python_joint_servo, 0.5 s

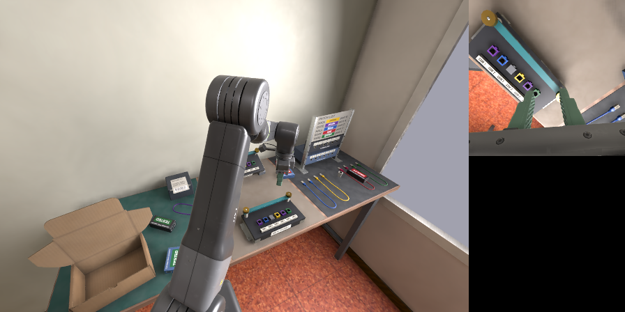R joints 48 42 73 0 66 78, 388 -455 188, 0 0 -100, 81 -58 0, 35. Torso joints 524. Base. Camera -88 -37 731, 75 -33 -57, -40 -92 0
arm.servo_j([0.830, 0.727, 1.270, 0.003, 1.144, 1.360])
arm.gripper.move(0.035)
torso.move(0.524)
base.move(0.000, 0.000, 0.000)

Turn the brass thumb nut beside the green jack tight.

arm.servo_j([0.814, 0.692, 1.284, 0.006, 1.168, 1.376])
